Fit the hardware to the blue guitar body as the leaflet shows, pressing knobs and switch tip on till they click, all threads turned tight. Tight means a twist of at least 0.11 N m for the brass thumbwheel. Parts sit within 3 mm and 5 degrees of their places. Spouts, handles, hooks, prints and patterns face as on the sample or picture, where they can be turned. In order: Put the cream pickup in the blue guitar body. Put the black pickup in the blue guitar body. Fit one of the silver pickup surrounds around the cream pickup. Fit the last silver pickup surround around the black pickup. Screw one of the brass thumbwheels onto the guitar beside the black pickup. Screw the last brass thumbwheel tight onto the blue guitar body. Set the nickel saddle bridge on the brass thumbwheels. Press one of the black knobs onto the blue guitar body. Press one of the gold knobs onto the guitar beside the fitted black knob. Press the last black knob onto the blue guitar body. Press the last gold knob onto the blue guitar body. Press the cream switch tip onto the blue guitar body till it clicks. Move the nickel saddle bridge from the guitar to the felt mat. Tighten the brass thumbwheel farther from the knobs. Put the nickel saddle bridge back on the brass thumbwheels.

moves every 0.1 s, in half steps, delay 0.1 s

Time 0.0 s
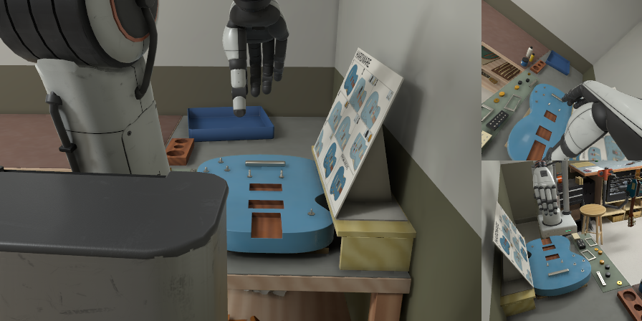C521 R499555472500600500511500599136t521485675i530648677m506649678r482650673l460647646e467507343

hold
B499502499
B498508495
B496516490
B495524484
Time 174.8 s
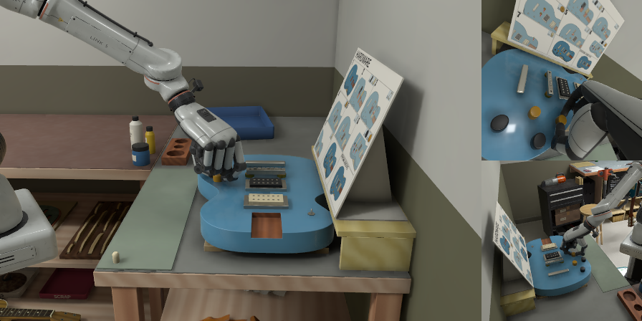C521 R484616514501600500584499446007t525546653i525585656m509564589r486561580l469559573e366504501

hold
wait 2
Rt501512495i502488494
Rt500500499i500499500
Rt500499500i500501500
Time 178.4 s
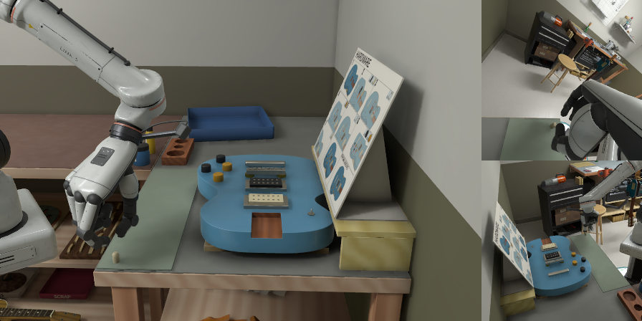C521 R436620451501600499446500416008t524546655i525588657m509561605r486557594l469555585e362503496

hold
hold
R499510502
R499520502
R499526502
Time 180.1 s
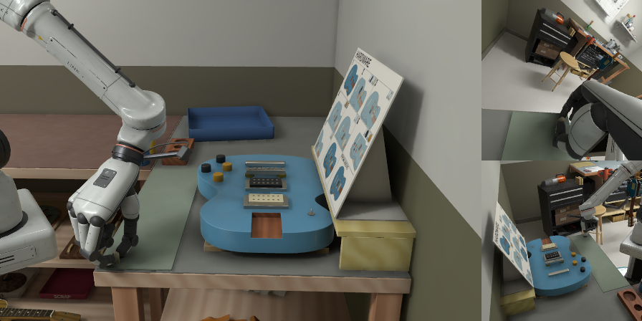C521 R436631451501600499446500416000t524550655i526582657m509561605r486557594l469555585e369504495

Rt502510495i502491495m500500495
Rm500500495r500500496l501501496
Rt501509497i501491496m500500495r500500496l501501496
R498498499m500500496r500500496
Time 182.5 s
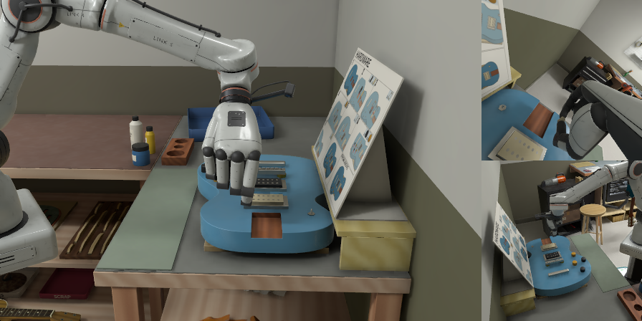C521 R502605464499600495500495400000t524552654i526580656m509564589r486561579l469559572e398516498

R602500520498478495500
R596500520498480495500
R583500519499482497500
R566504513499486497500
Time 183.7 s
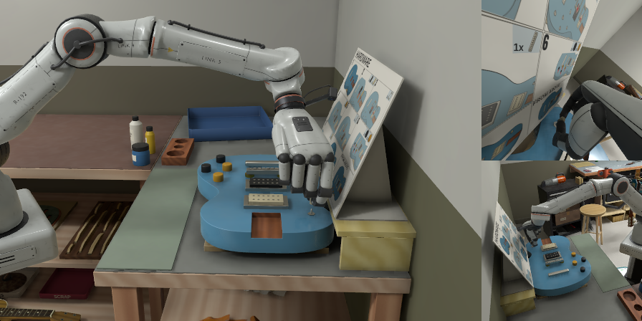C521 R534610470502600494523493403000t525552654i526580656m509564589r486561579l469559572e418533500

hold
hold
hold
R496496500
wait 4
R496502498503500499500
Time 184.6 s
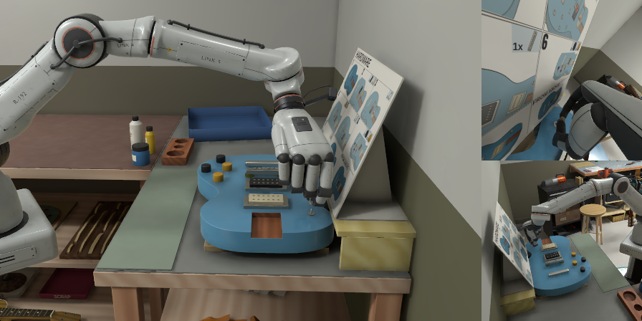C521 R534610470502600494523493403000t525552654i526580656m509564589r486561579l469559572e418532500

R497508497504500500500
R497508497
R496506498
R496504498
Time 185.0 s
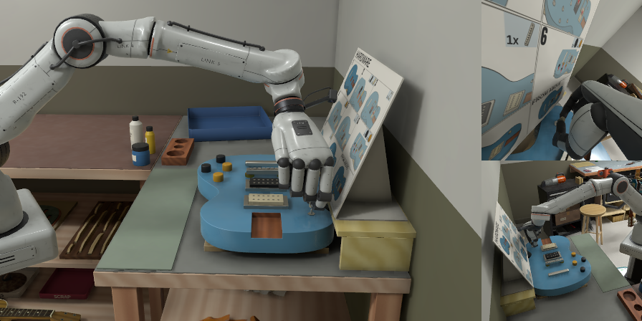C521 R533612470502600496523495403000t525552654i526580656m509564589r486561579l469559572e418532500

R496504498
R496504498
R498504499
R498506499
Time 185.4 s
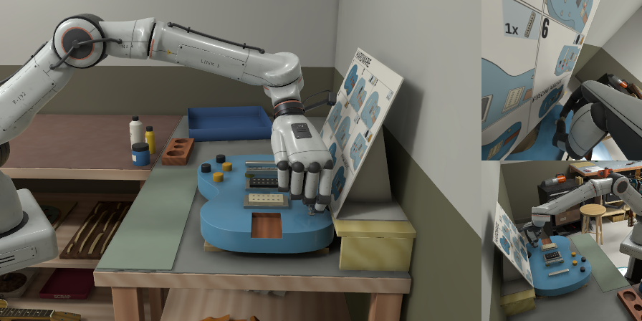C521 R533613469502600496523495403000t525552654i526580656m509564589r486561579l469559572e418532500

R497510501
R497512501
R497496501
Rt502508498
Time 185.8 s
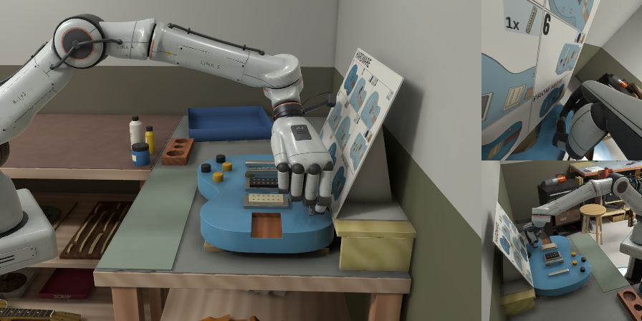C521 R533614469502600496523495403000t525552653i526580655m509564589r486561579l469559572e418532500

hold
hold
hold
hold
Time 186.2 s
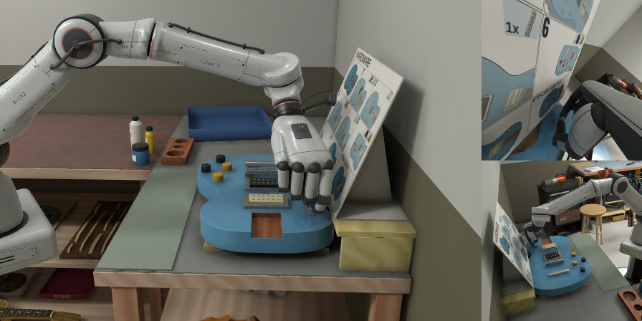C521 R533613469502600496523495403000t525552654i526580656m509564589r486561579l469559572e418532500

R497494501
R497488501
R497486501
R497486501
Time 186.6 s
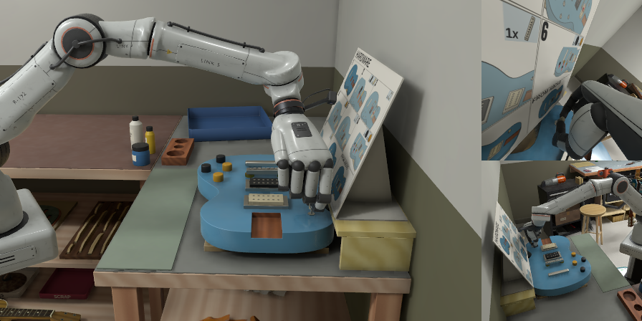C521 R533612470502600496523495403000t525551654i526580656m509564589r486561579l469559572e418532500

R499490502502500501500
R499494502504500502500
hold
hold
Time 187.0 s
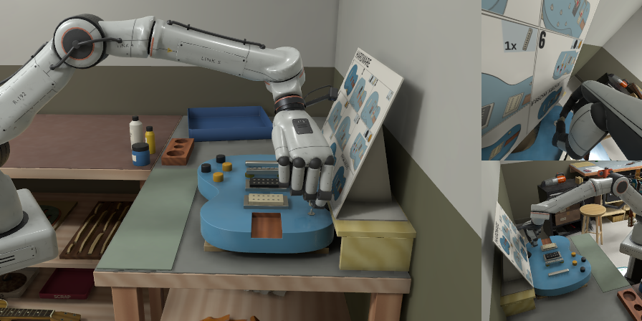C521 R533611470501600497523497403000t525551654i526580656m509564589r486561579l469559572e418532499

hold
R497500501
R498502499503500499500
R498504499
R497504497
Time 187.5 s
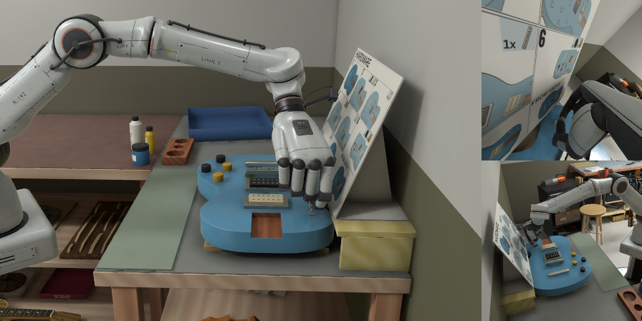C521 R533611470501600498522498403000t525551654i526580656m509564589r486561579l469559572e418532499

R496504498
R496504498
R496504498
R496506498t501509496
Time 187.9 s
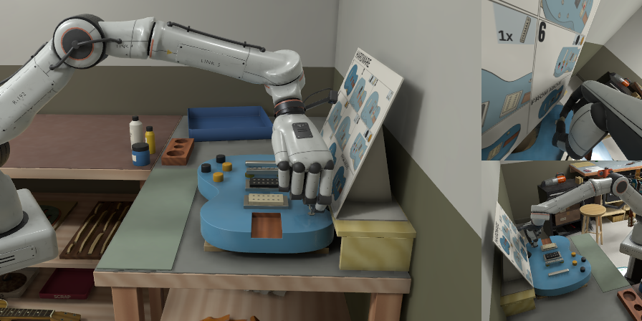C521 R533613470501600498523498403000t525551654i526580656m509564589r486561579l469559572e418532499

R497508501
R497510501
R497514501
R497496501
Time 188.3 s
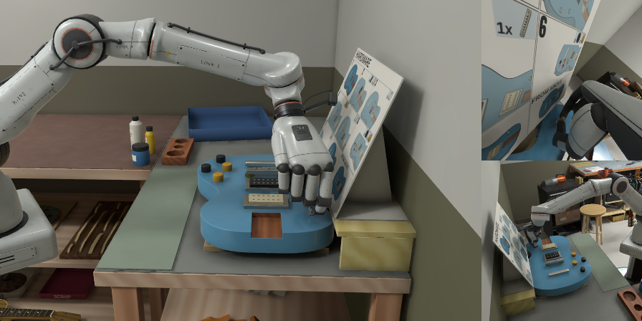C521 R533614470502600498522498403000t525552653i526580655m509564589r486561579l469559572e418533499

hold
hold
hold
hold
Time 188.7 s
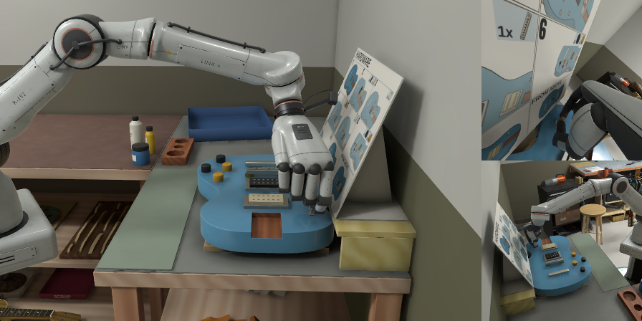C521 R533613470501600498523498403000t525552653i526580656m509564589r486561579l469559572e418533499

hold
R497494501
R497490501
R497486501
R498486499
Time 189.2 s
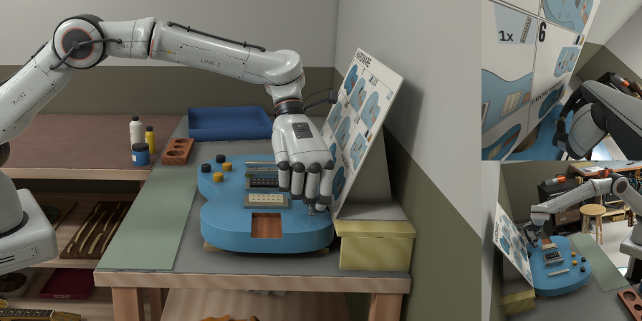C521 R533612470501600498523498403000t525552654i526580656m509564589r486561579l469559572e418532499

R498490499
R498494499
hold
hold
hold
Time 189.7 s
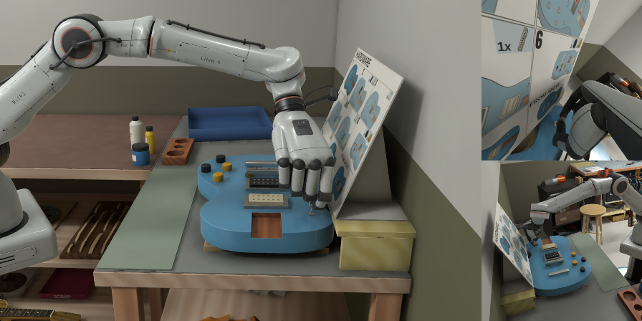C521 R533611470501600498522498403000t525552654i526580656m509564589r486561579l469559572e418532499

R498498499498500499500
R496500500496500500500
R496502500494500499500
R497504501
R496504498
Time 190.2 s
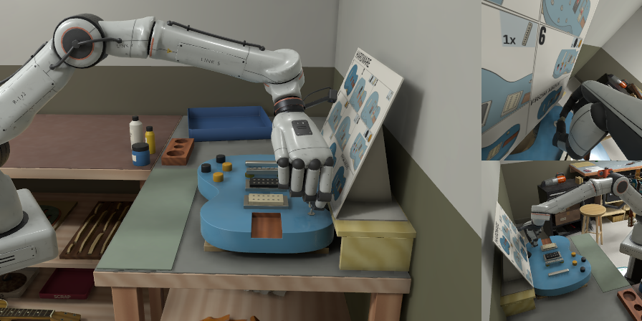C521 R533611469502600495522495403000t525552654i526580656m509564589r486561579l469559572e418532500

R497506497
R496506498
R496506500
R497506501
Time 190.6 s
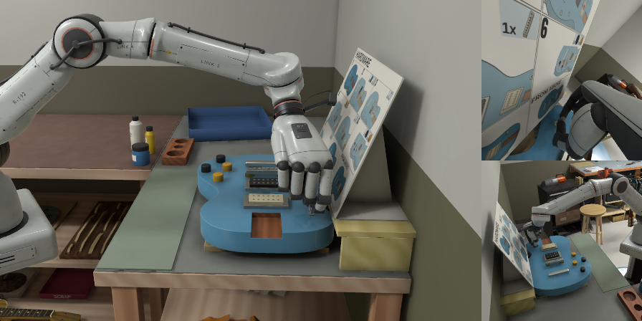C521 R533613469502600495523495403000t525552653i526580656m509564589r486561579l469559572e418532499

R497510501
R497498501
hold
hold
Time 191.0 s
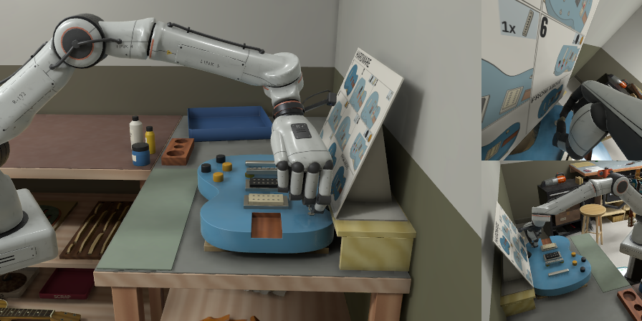C521 R533613469502600495522495403000t525552653i526580656m509564589r486561579l469559572e418532499

hold
hold
hold
hold
R497498501
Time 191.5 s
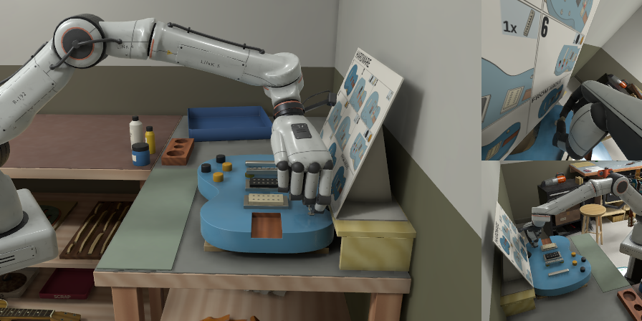C521 R533613469502600495523495403000t525552653i526580656m509564589r486561579l469559572e418532500

hold
hold
R496500500
hold
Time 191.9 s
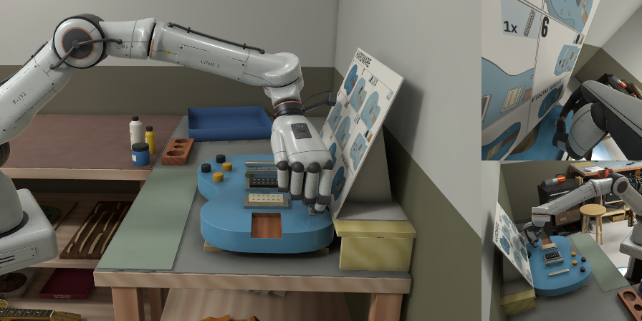C521 R533613469502600495522495403000t525552653i526580656m509564589r486561579l469559572e418532500

R498500499
R501500498
R500500500
R497502501
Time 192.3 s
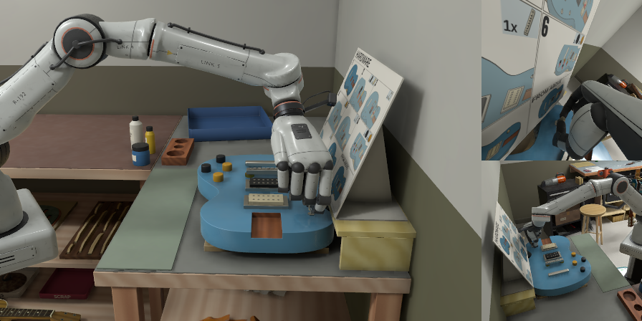C521 R533613469502600495522495403000t525552653i526580656m509564589r486561579l469559572e418532500

R497504501
R497508501
R497512501
R498498499
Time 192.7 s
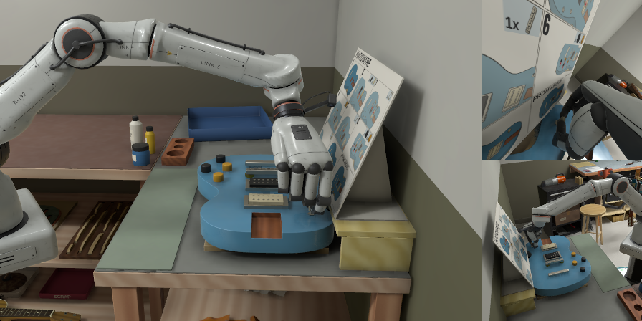C521 R533614469502600495522495403000t525552653i526580655m509564589r486561579l469559572e418533500

hold
hold
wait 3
Rt502509497i502490496
R496502500t502515494i503485492
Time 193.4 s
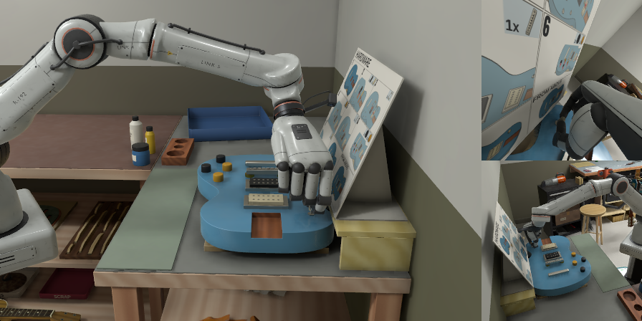C521 R533613469502600495522495403000t525552653i526580656m509564589r486561579l469559572e418533500

R496504500
Rt502516493i503484491
R498504499i503484492
hold
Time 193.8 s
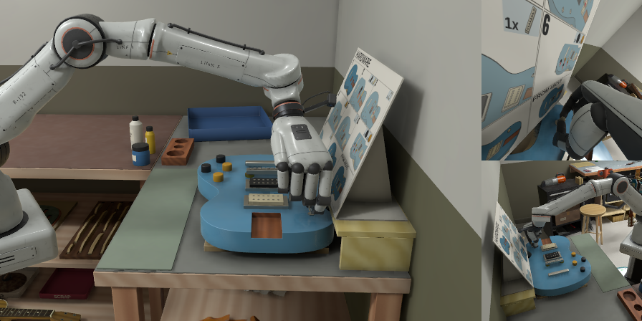C521 R533613469502600495522495403000t525552653i526580656m509564589r486561579l469559572e418532500

R496502500
R496500498
R498500499
R496500498
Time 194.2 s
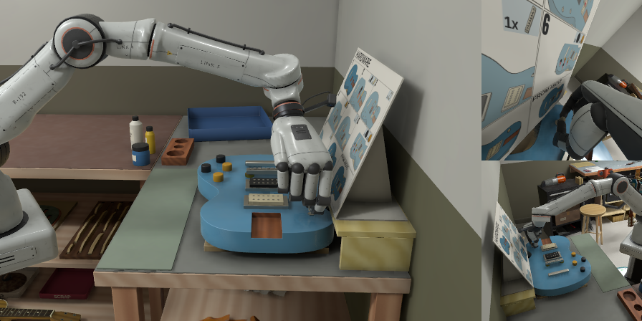C521 R533613469502600495522495403000t524552653i526580656m509564589r486561579l469559572e418532500

R494498499
R496500500
R498504499
hold
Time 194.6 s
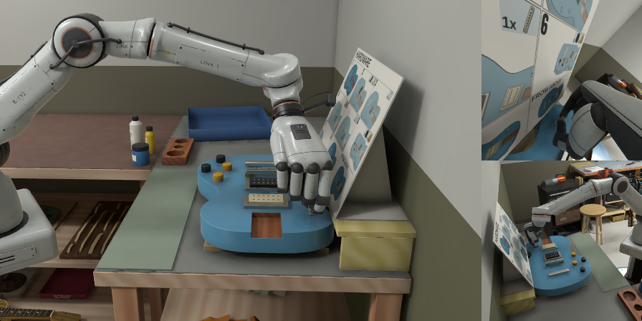C521 R533613469502600495522495403000t524552653i526580656m509564589r486561579l469559572e418532500

R497504501
hold
R497502501
R497500503
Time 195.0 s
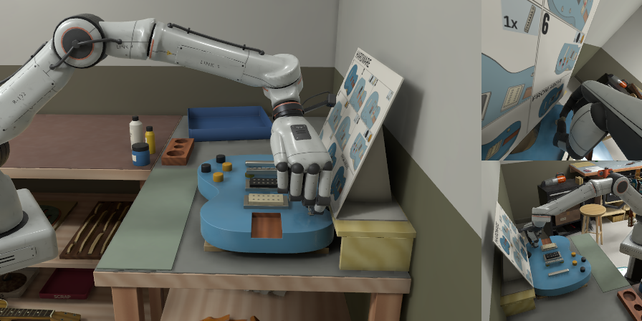C521 R533614469502600495522495403000t524552653i526580656m509564589r486561579l469559572e418532500

R498500504
R501498503
R501500503
R499502502
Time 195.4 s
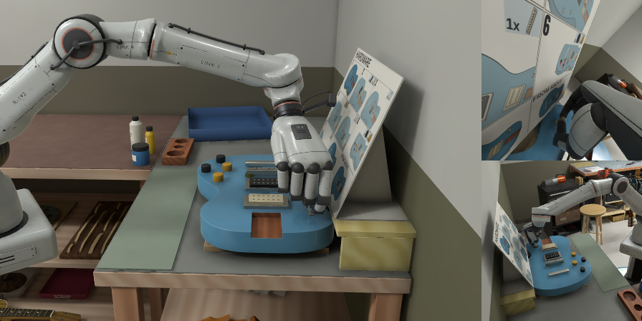C521 R533613469502600495522495403000t524552653i526580656m509564589r486561579l469559572e418533500

R497504501
R496506500
hold
R497504501
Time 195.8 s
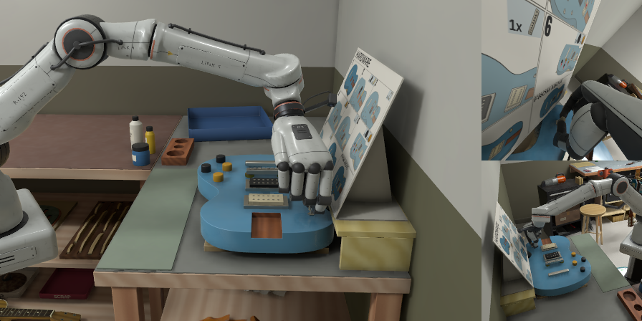C521 R533613470502600495522495403000t524552653i526580656m509564589r486561579l469559572e418533500

R498500499
hold
R496504498
hold
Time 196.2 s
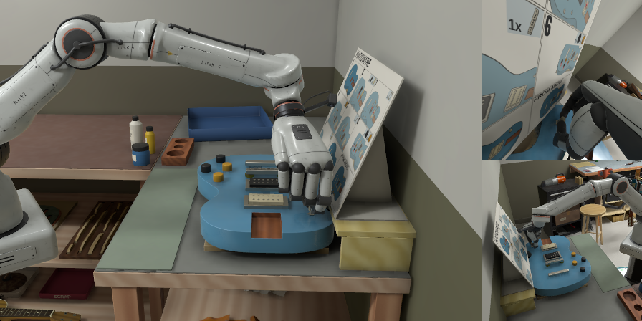C521 R533613470502600495522495403000t524552653i526580656m509564589r486561579l469559572e418533500

R496506498t504516493
R498506499
R497504497
R497502497
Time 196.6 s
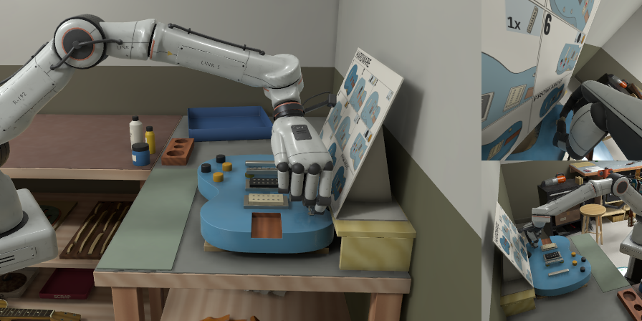C521 R533614469502600495522495403000t524552653i526580656m509564589r486561579l469559572e418533500

hold
R496504498
R496506498
hold
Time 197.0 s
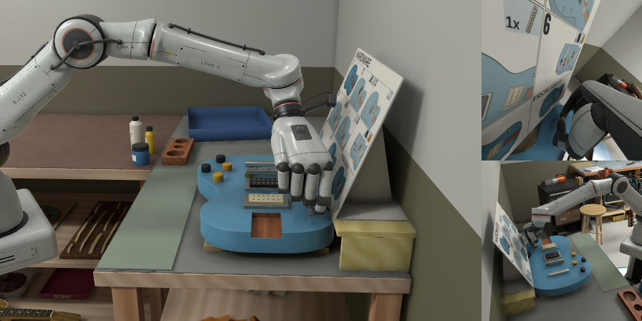C521 R533614469502600495523495403000t525552653i526580656m509564589r486561579l469559572e418533500

hold
R497504497
R494504498
hold
hold
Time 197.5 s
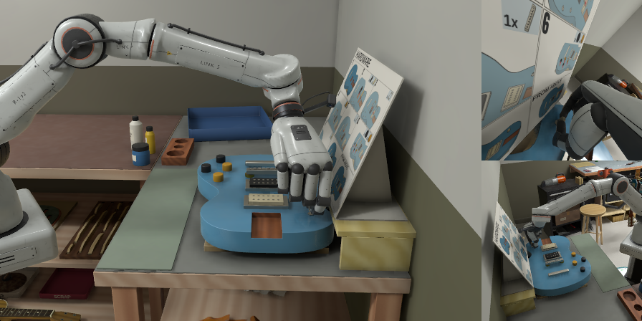C521 R533614469502600495522495403000t525552653i526579656m509564589r486561579l469559572e418532500

R497506501
hold
R496506498
R494504498
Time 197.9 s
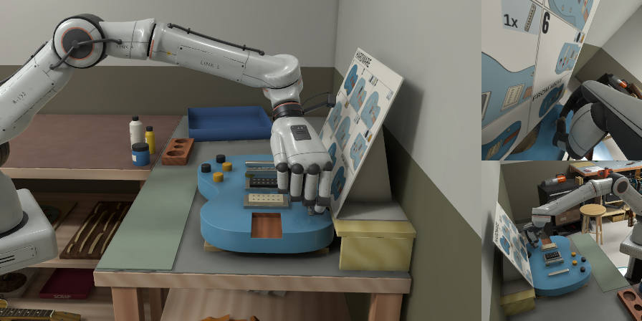C521 R533614469502600495522495403000t525552653i526579656m509564589r486561579l469559572e418532500

R496502500
R496504500
hold
R497506501
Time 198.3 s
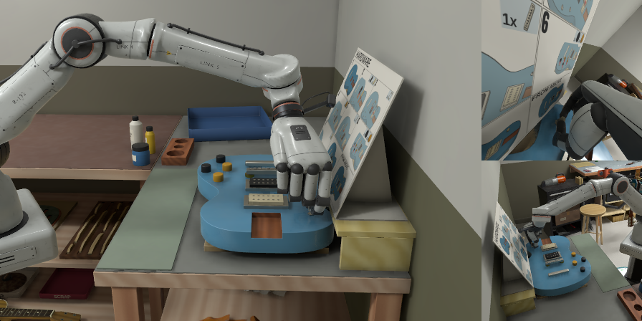C521 R533614469502600495522495403000t525552653i526580656m509564589r486561579l469559572e418532500

R497508501
R496506500
R495504502
hold
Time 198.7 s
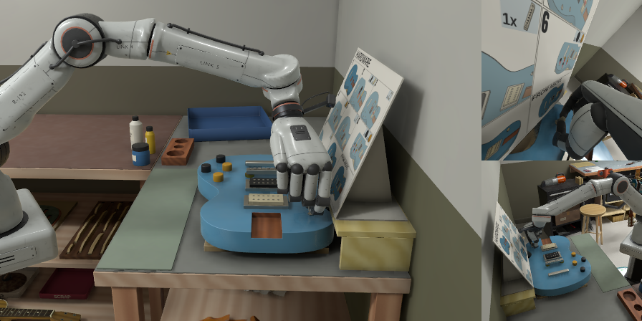C521 R533614469502600495522495403000t525552653i526580656m509564589r486561579l469559572e418532500

hold
R497506501
hold
hold
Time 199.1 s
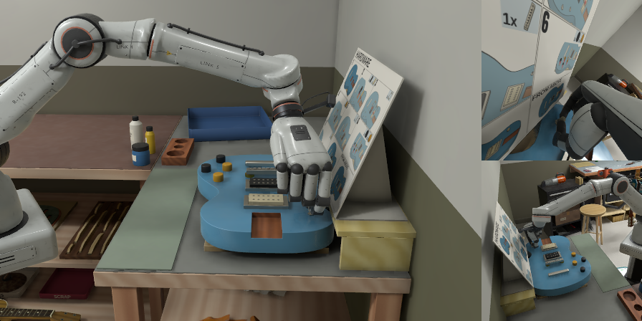C521 R533614469502600495522495403000t525552653i526580656m509564589r486561579l469559572e418532500

R496504505
R497504503
R497504501
hold
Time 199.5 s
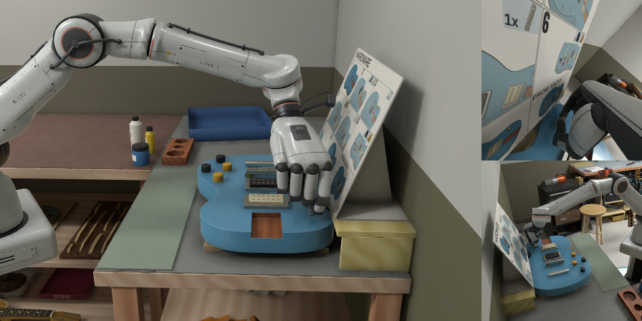C521 R533614469502600495522495403000t525552653i526580656m509564589r486561579l469559572e418532500

R496506500
hold
R497506501
R498504504
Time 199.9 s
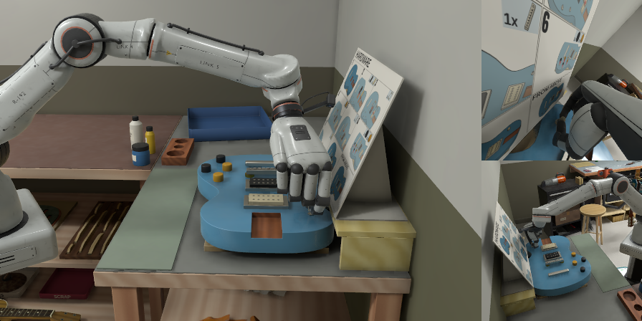C521 R533614469502600495522495403000t525552653i526580656m509564589r486561579l469559572e418532500

hold
hold
R496506500
hold
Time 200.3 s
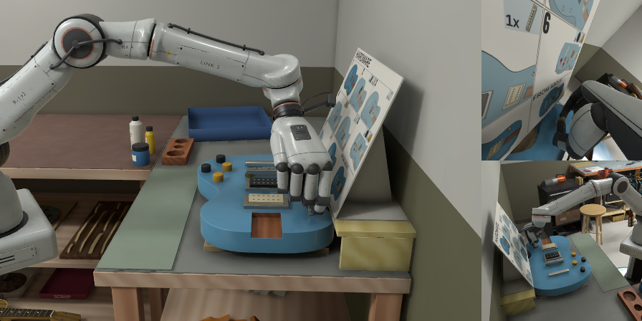C521 R533614469502600495522495403000t525552653i526580656m509564589r486561579l469559572e418532500

hold
R498506504
R499502502
R498504499
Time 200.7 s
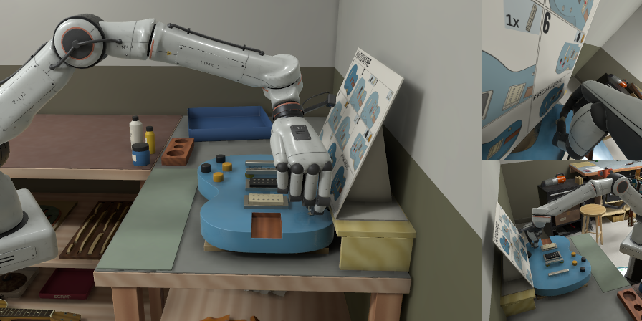C521 R533614470502600495522495403000t525552653i526580656m509564589r486561579l469559572e418532500

hold
R497506501
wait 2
R500504500
R503502499
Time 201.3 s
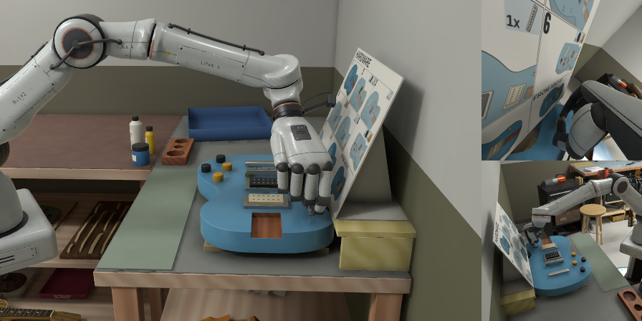C521 R533614469502600495522495403000t525552653i526580656m509564589r486561579l469559572e418532500

hold
R499500497
R499500497
R498500495
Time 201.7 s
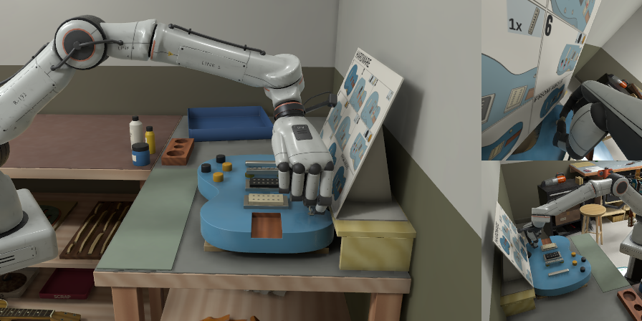C521 R534614469502600495522495403000t524552653i526579656m509564589r486561579l469559572e418533500

R496498494t504516494i503484491
R497500497
R500502500
R500504500
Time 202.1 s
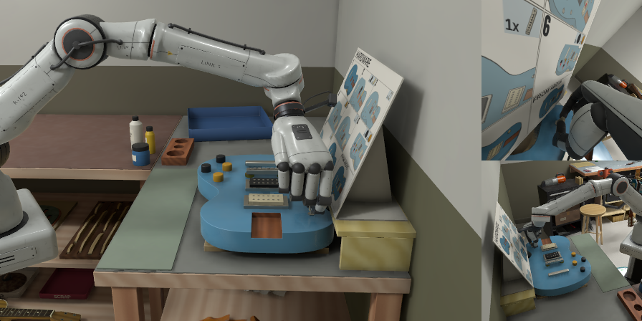C521 R533613469502600495523495403000t525552654i526579656m509564589r486561579l469559572e418533500

R498506499
hold
R496506498
R493502495
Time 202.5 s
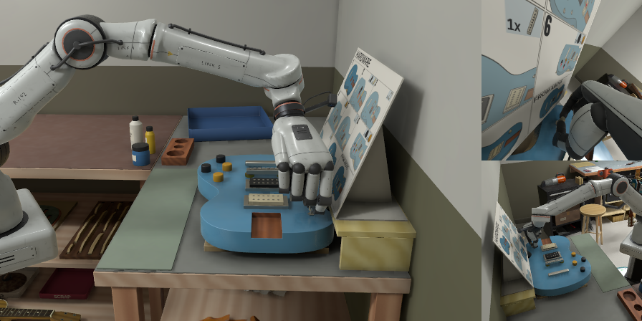C521 R534614469502600495523495403000t525552654i526579656m509564589r486561579l469559572e418533500

R493502495
R495502496
R494500498
R493500497
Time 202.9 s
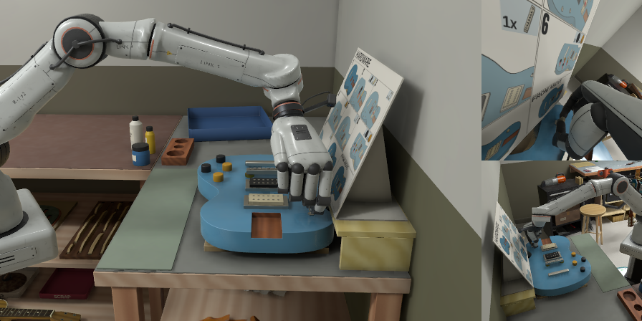C521 R533613469502600495523495403000t525552654i526579656m509564589r486561579l469559572e418532499

R495500496
R498498499
R497500501
R497502501
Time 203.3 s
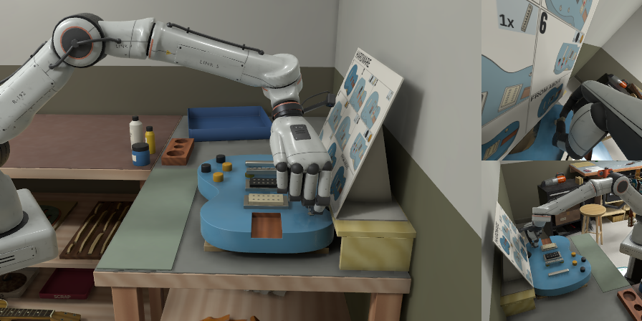C521 R533613469502600495523495403000t525552654i526579656m509564589r486561579l469559572e418532499

R498504499
R497504501
R496506500
R497504503
